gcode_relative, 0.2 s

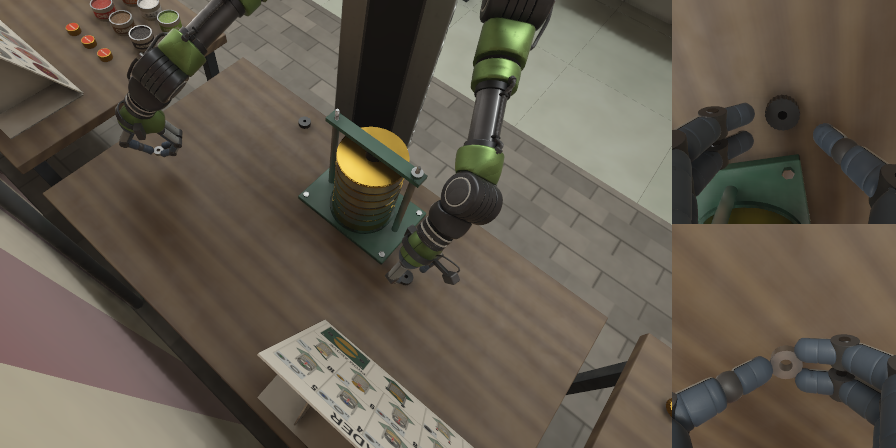R 366 -398 53, 0 -1 -100, -48 88 -1, 14, tips 0 -16 129, 12 15 131, -12 14 130. L 429 219 54, 0 0 -100, 82 -58 0, 44, tips 0 31 145, 12 -30 146, -12 -30 146. Base. Camera 788 147 851, -45 -12 -89, -35 93 6

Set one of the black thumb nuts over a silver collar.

T1 G91 G1 X-1.8 Y43.7 Z20.2 A-0.3 B0.1 C3.2 S11.4
T2 G91 G1 X0.0 Y0.0 Z0.0 A0.0 B0.0 C0.0 S43.2
